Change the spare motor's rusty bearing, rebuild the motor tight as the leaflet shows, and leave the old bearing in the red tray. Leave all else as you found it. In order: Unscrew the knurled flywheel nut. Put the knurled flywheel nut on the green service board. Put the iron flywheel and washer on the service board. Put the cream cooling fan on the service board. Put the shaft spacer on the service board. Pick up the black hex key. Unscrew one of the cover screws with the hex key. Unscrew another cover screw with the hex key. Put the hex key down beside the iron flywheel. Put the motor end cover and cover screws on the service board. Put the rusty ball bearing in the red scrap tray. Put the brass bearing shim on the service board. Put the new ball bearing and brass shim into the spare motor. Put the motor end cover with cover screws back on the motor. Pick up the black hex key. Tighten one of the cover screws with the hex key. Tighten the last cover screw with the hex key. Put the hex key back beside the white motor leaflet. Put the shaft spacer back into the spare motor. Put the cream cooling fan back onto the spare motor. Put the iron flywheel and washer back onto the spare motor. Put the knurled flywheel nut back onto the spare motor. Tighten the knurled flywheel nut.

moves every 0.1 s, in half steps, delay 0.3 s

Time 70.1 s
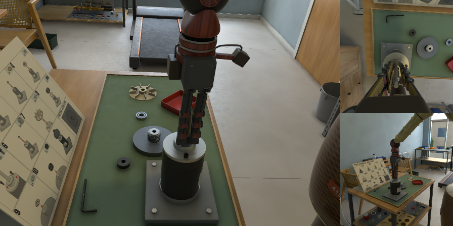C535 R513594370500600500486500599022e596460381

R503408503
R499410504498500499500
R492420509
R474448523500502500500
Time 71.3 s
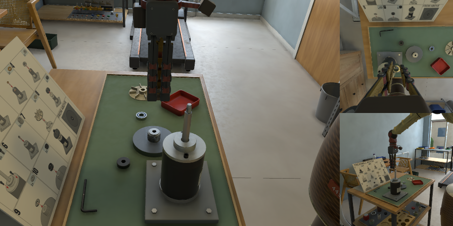C535 R496579383502600499493501600022e589462387

R441598547500510503500
R441600547500508503500
R442598546500508503500
R450590539502508504500
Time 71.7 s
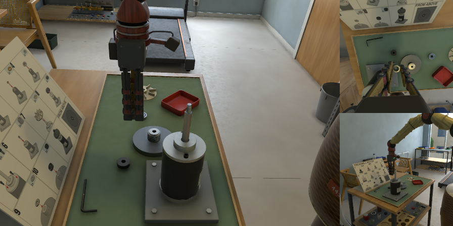C535 R483600393501600500501500600022e573478392

R460578530502508504500
R478564518
R491552508
R499534502
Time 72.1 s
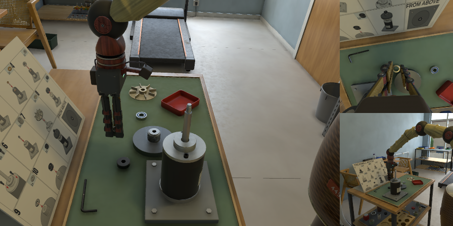C535 R470622403502600499507501600022e560497397

R501518498
R503506497
hold
hold
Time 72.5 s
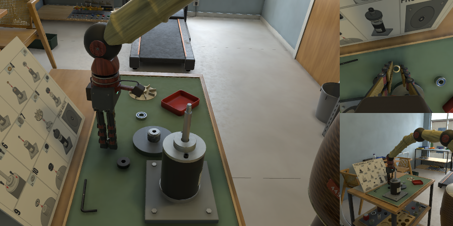C535 R467634406500600500509500600022e555507398

hold
hold
R503498497
hold
hold
R503498497500500500514
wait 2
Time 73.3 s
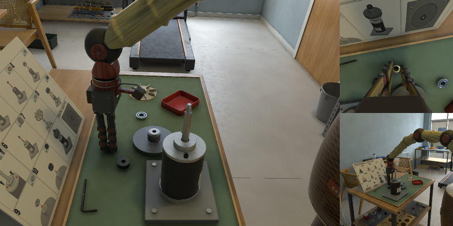C535 R466635406500600500509500600022e555508398

R504498498
hold
hold
hold
hold
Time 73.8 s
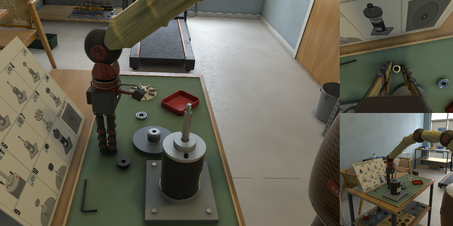C535 R467636405500600500509500600033e555508398

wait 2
R503468497
R502444491500504500486
R497442472499522502500
R499466448497542500500
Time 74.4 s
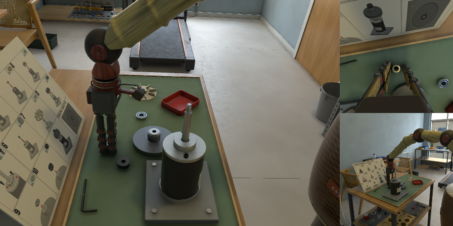C535 R467635405500600500509500600036e555508398

R491486418497566500500
R486502399497584500500
R485508388497592500500
R488506387497592503500
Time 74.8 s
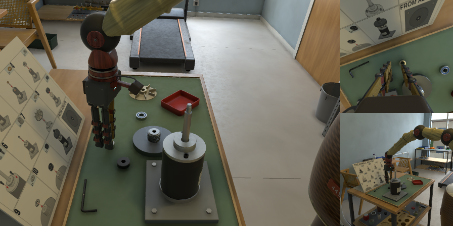C535 R466626398499600499530501595027e557502395

R488502390497592503500
R491504397497586503500
R492504421497566503500
R496502448497544503500
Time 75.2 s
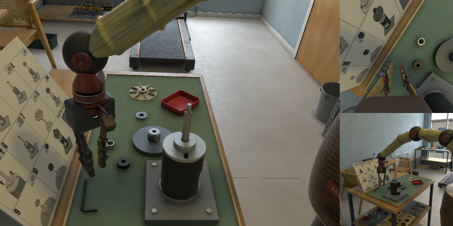C535 R462628374498600499583503556022e556505384

R499498476499524502500
R502496494499508502500
hold
hold
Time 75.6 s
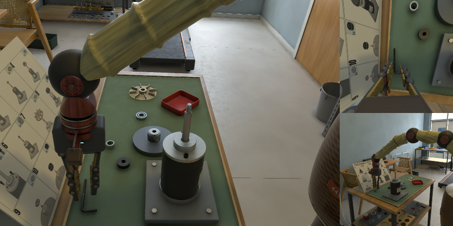C535 R461629359496600499599504516022e555508375

R502496501
hold
hold
hold
hold
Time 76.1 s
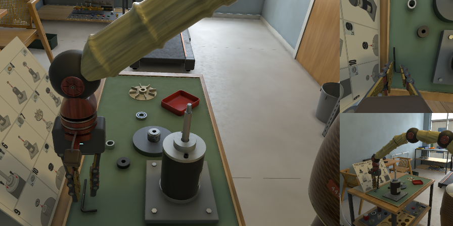C535 R461629359496600499599505514022e555508374

hold
R503496503
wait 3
R501512498
R498530496
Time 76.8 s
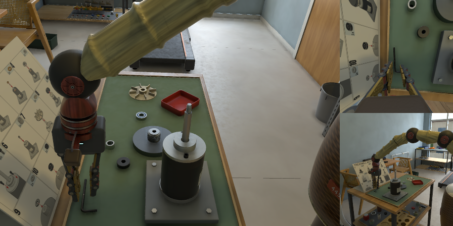C535 R461629359496600499599505514022e555508374

R500534497
R500524500
R502516501
R502514501
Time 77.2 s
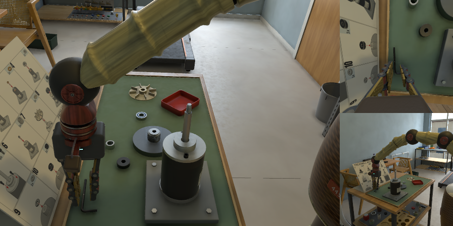C535 R460633359496600499599504514022e554510374

R502516501
hold
hold
R504520501
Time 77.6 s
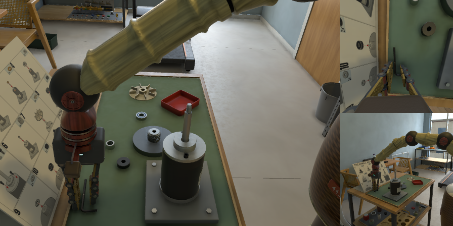C535 R460636359496600499599504514022e553513374

R504522501500500503477
hold
hold
hold
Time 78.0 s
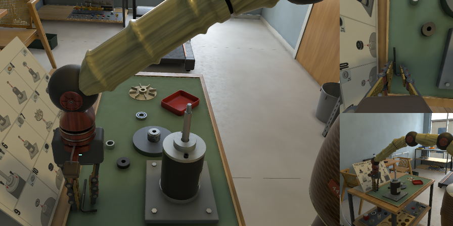C535 R460636359496600499599504514022e553514374

hold
R502522501
hold
hold
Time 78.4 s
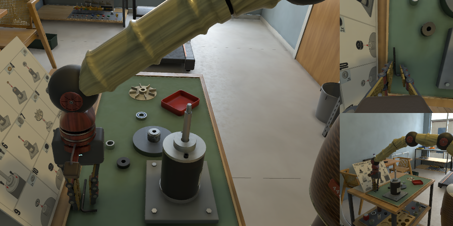C535 R460636359497600500599503514019e553515373

hold
hold
hold
hold
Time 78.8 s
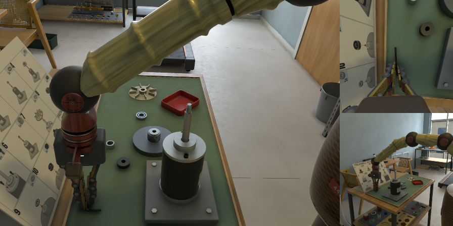C535 R461636359497600500599503514005e552515373

hold
hold
R499508502498502509500
R499500502497502516500
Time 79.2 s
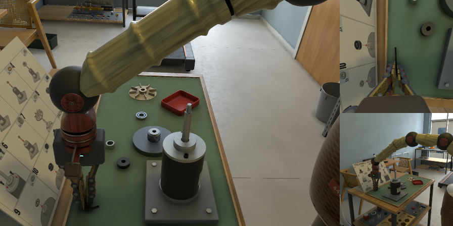C535 R461636359497600500599503514004e552515373

R500494500497500526500
R502490501495500532500
R506474502497500523500
R507460503
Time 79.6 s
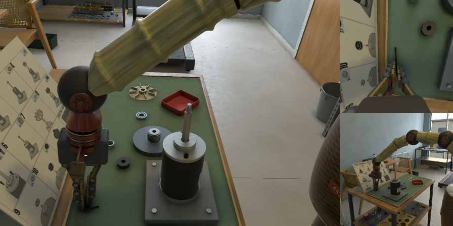C535 R461636359492600499599508514004e554512374

R504464501
R504486501
hold
hold
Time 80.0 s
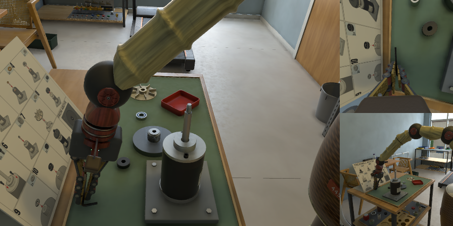C535 R461631359476597497596524513004e561501374

R507466508
R515438517497504500500
R528426533487526494500
R544440551474550487500
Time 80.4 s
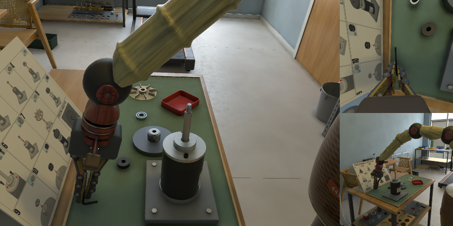C535 R461631359477597497596523513004e561500375

R550448566466564488500
R555452575461568491500
R560452579460570496500
R560450579460570501500
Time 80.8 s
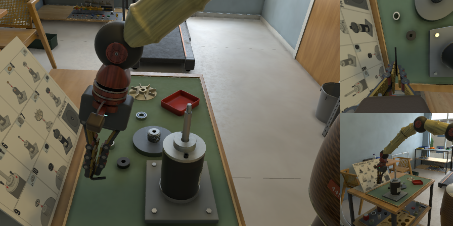C535 R467617367479597490597519487004e567489380

R561454577464570507500
R559462576464564512500
R549476563466544519500
R538486549470522527500
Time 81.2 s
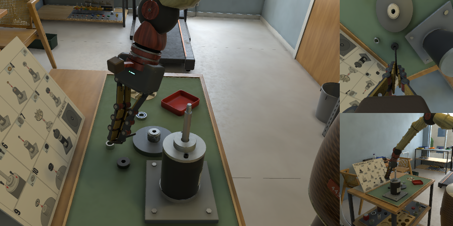C535 R479607384471592475577507437004e578477394

R531492541473508537500
R531492541469502545500
R533494545468500549500
R533494548468500549500
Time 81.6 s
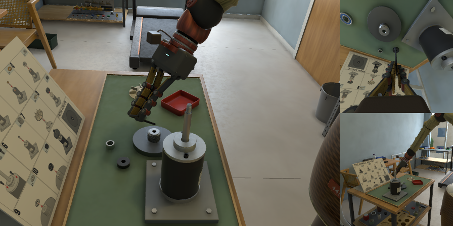C535 R488603397449578464557499418004e593472403

R535498546468502549500
R533498545468500549500
R531502538471500546500
R524506527474500538500
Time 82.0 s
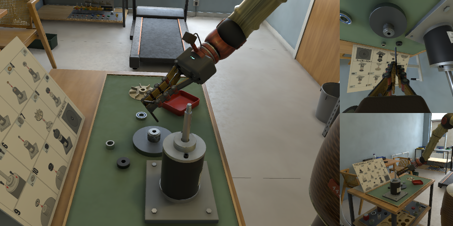C535 R494602405429551452556500417004e603484413

R517516517479500532500
R511530509483500527500
R509530502488500518500
R504514498492500509500
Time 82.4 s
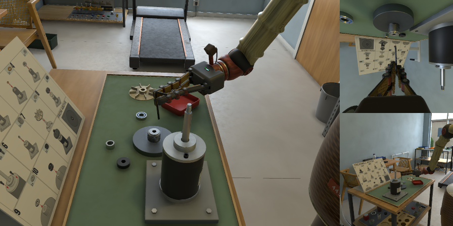C535 R500604415418513445556500417004e601501424

Re509518492
hold
Re506506492
hold
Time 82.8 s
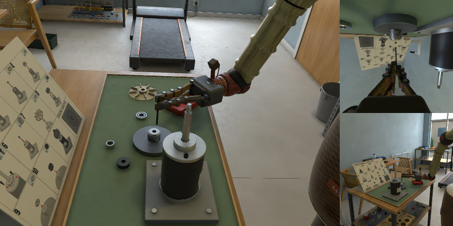C535 R501609416417499445555500417004e597514429

hold
hold
R504496498
hold
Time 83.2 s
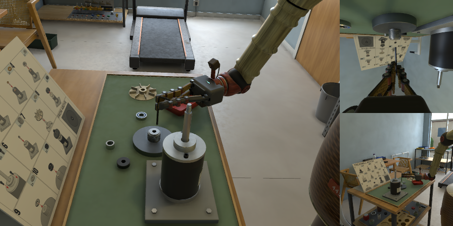C535 R501608416417500445555500417004e598515428

hold
hold
hold
R503496497
hold
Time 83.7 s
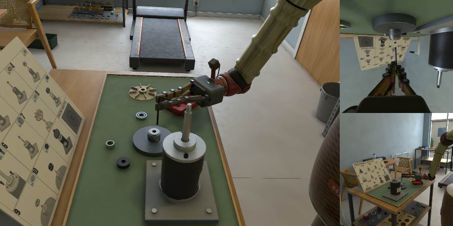C535 R501608415417499444556500417004e598515428

hold
R501498498
R497508495
R492518494
R492520494
R497518495
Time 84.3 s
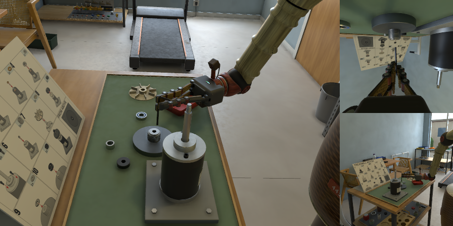C535 R501608415417500444556500417004e598515428

R501516496
R503514500
hold
R503500500
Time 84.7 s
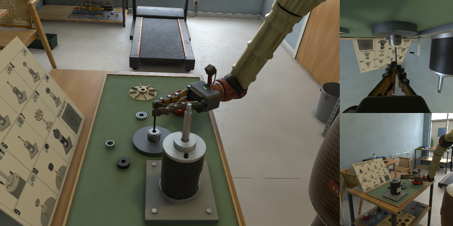C535 R499613414417499444556500417004e596519428

hold
hold
R503514497
R504532498
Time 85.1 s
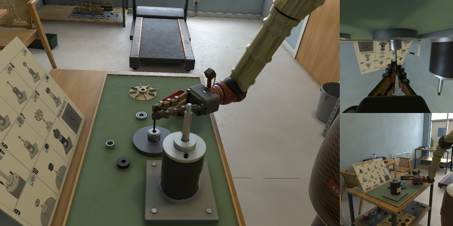C535 R500615414417499444556500417004e595521429

R504540498500500500500
R503532500
R504518498
Re500510497
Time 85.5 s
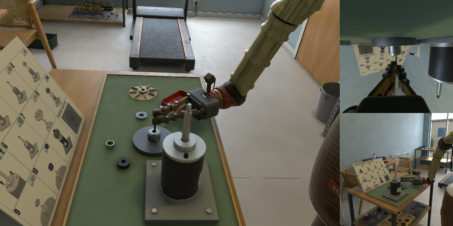C535 R500620414417499444556500417004e594524429

hold
hold
R501496498500500500510
R501498498500500500509
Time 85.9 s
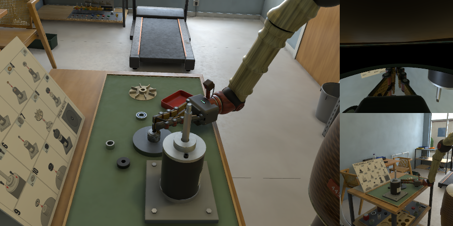C535 R500624414417500444556500417004e593529430

hold
hold
hold
hold
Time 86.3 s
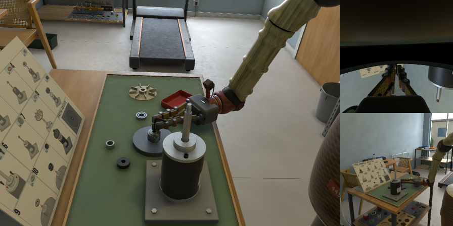C535 R500624414417500444556500417006e593528430

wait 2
R512496504
R524496512
R536494522
R543488527501500498515
R537468525507498488500
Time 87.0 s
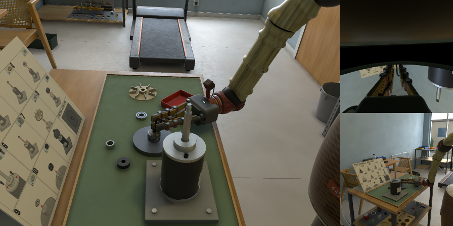C535 R500624414417500444556500417015e594528430

R526444516517498475500
R514416509526498465500
R509404502530496457500
R506418499530482460500
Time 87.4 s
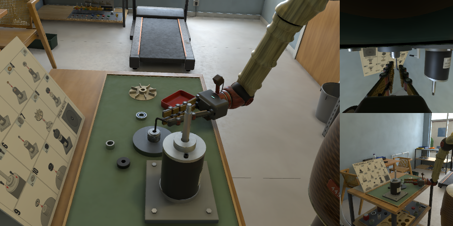C535 R508622419417504444556499417015e599523433

R503444500529464464500
R499472504530442470500
R499484504530426475500
R503492503529420480500
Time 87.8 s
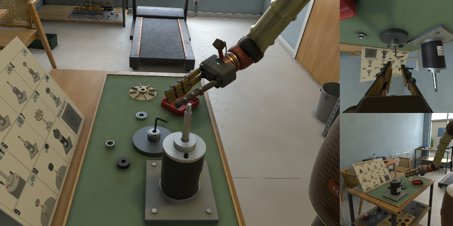C535 R510607421422533446557500418028e609493424

R504492501533420485500
R506494499533420491500
R504492501535418495500
R503494503536418500500
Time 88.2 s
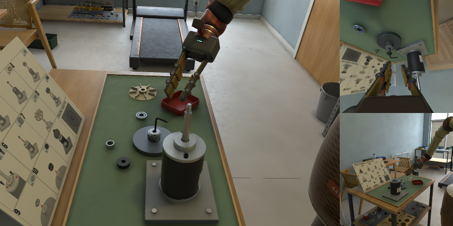C535 R510602421465561429590501456030e599489427

R502496504535420505500
R502498504534420509500
R500498503531420515500
R500498503529418521500
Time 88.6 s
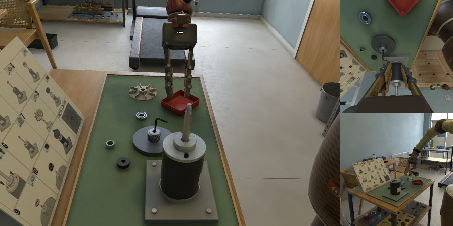C535 R511601422504577436600501506030e586491424

R500500503527418524500
R497498503521416522500
R499500502515412520500
R499500502507408516500
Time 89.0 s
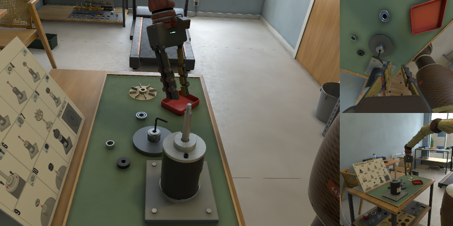C535 R511602423526590464580501560030e582490415

R500500500503404513500
R499498502501402508500
R501500498499402507500
R500500500498404509500
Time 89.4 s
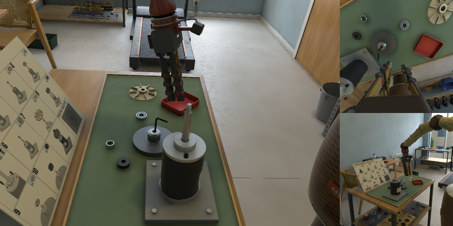C535 R510603424523597495520501598030e585486406

R501500498497404507500
R503500500495404506500
R500500500495402506500
R500502500493402505500
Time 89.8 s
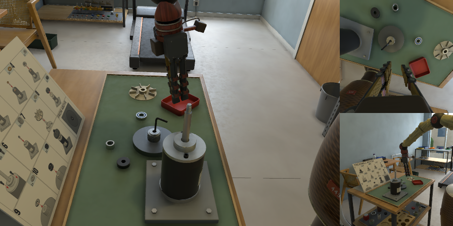C535 R510604425516598508450501587030e589482402

R501502498492402504500
R501502498492404501500
R501502498493404499500
R501504498493402499500
